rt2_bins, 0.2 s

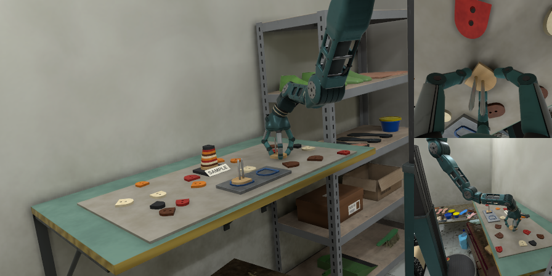R 548 -218 27, 1 -1 -100, -97 -24 -1, 50, tips 0 -33 152, 28 16 152, -29 17 152. Base. Camera -428 905 409, 77 -61 -20, -64 -76 -11

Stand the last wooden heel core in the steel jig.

0 125 133 136 126 126 159 195 128 128 128 128 128 128 128 128 128 128 128 128
